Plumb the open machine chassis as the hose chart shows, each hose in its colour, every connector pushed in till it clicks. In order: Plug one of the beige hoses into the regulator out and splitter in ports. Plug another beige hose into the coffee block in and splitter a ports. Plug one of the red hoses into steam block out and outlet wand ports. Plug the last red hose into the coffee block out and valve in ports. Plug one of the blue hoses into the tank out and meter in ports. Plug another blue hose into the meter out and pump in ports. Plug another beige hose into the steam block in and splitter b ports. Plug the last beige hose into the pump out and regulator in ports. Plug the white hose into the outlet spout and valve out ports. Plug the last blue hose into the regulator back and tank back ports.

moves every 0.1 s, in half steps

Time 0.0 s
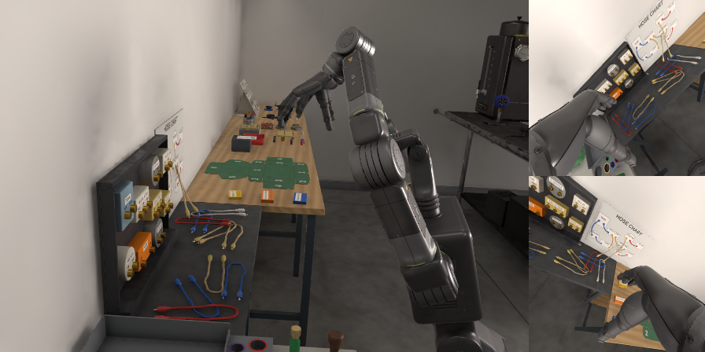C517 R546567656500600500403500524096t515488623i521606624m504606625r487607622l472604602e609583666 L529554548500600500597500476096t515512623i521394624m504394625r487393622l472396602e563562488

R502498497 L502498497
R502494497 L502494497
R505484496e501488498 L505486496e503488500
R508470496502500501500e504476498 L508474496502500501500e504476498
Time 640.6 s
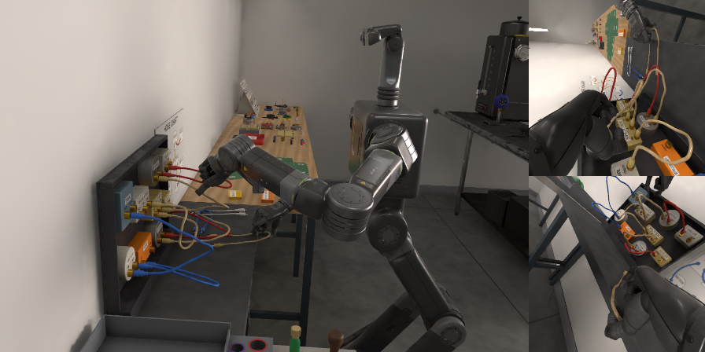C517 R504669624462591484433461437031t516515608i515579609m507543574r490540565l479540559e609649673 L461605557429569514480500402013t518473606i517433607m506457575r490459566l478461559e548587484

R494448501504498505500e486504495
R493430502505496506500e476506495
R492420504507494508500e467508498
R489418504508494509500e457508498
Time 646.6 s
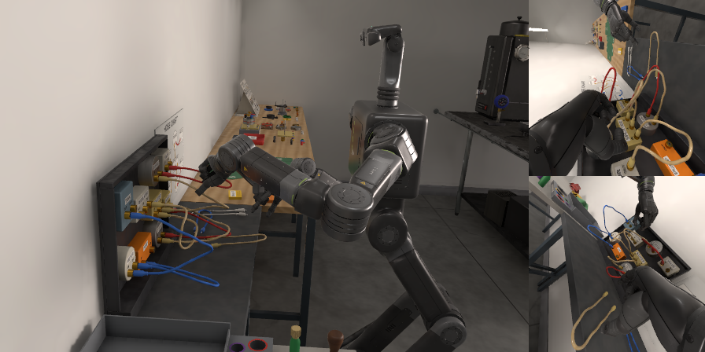C517 R503644621451586483449456426056t515498624i515595625m507543574r490540566l478539560e598650676 L461605557429569515480500402013t518473606i517433607m506457575r490459566l478461559e548587484

R501472461492474517500e483500510
R502468457490472520500e480500513
R503462455489470522500e476498519
R505460456487470525500e473498523
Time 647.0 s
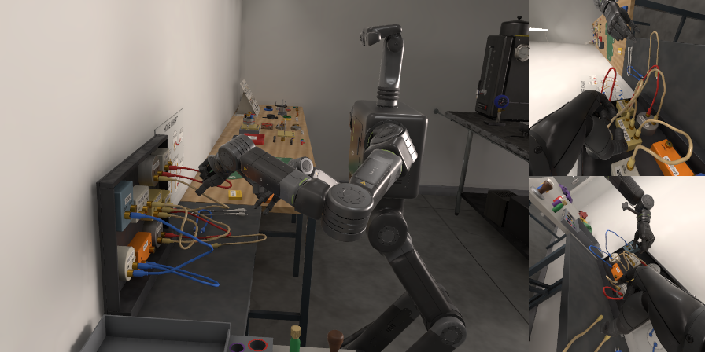C517 R503637612445577468471446421056t515498624i515595625m507543574r490540566l478539560e594650678 L461605557429569514480500402013t518473606i517433607m506457575r490459566l478461559e548587484

R508456456485470526500
R511454458483470527500
R513448460480472527500
R509446464480474527500
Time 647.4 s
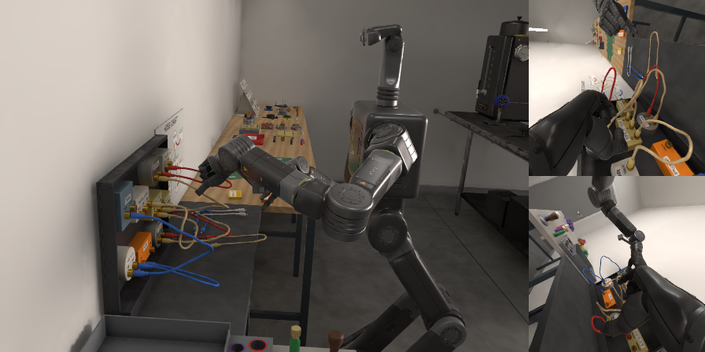C517 R505627602441561447499434425056t515498624i515595625m507543574r490540566l478539560e588649683 L461605557429569514480500402013t518473606i517433607m506457575r490459566l478461559e548587484

R507446470478478526500e464490528
R504448478475480524500e462488534
R501448486475486521500e462486534
R493452492474492518500e461484533
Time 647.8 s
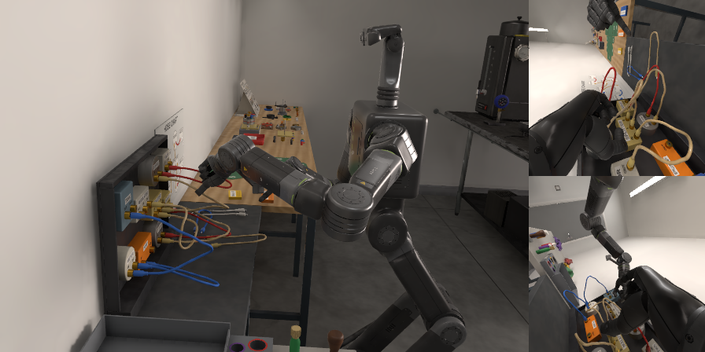C517 R506615596440540431521424438056t515498624i515595625m507543574r490540566l478539560e580647690 L461605557429569514480500402013t518473606i517433607m506457575r490459566l478461559e548587484

R486454499475496517500e461482533
R475460507476500512500e461480533
R466466512480506507500e461478533
R458474516484512505500e462476531
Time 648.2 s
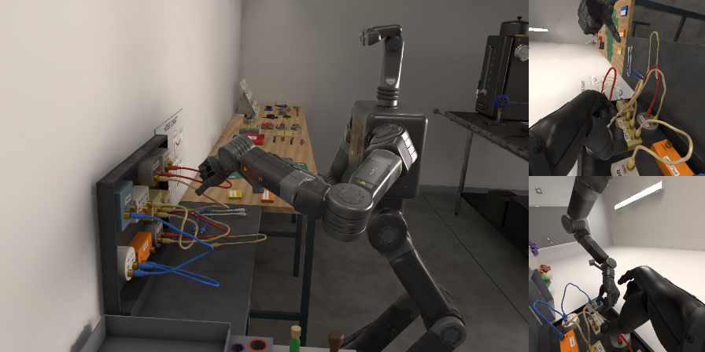C517 R501606596437523426527418451056t515498624i515595625m507543574r490540566l478539560e572643697 L461605557429569515480500402013t518473606i517433607m506457575r490459566l478461559e548587484

R452480521489518504500e463474530
R447482525493522502500e464474528
R443488527499524502500e463472527
R440496528506526502500e464472525
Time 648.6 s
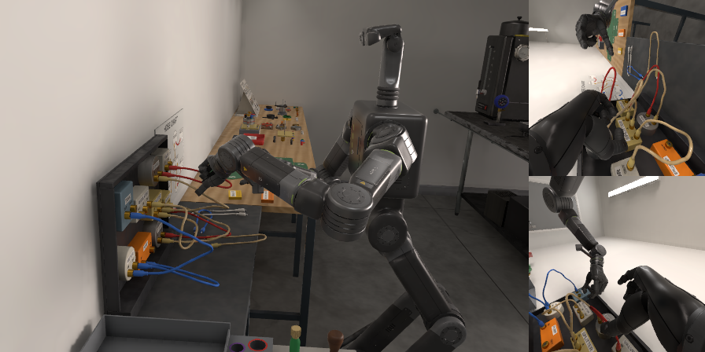C517 R489603601426519435522416451056t515498624i515595625m507543574r490540566l478539560e564637703 L460605557429569514480500402013t518473606i517433607m506457575r490459566l478461559e548587484

R440504528512528501500
R441514529517528498500e466470522
R447524528522524497500e469470522
R449536529530522493500e468466523
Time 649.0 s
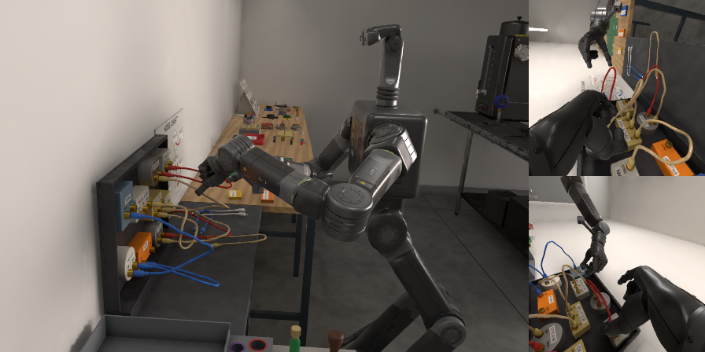C517 R477606607416525452511422439056t515498624i515595625m507543574r490540566l478539560e557631707 L460605557429569514480500402013t518473606i517433607m506457575r490459566l478461559e548587484

R456542529536520492500e471466523
R466544529537516490500e475468521
R473548530538510489500e477468521
R481550529540506487500e479468519
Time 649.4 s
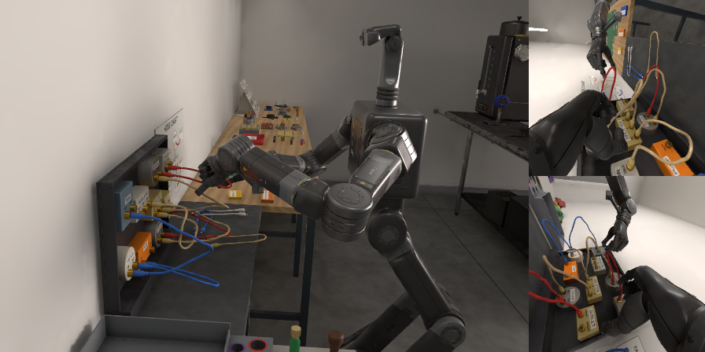C517 R469616613414542471498440420056t515498624i515595625m507543574r490540566l478539560e551624712 L460605557429569514480500402013t518473606i517433607m506457575r490459566l478461559e548587484

R489550529541502488500e481468519
R494548528540498490500e482470517
R500544527538494489500e485472516
R505540526534492488500e486472515
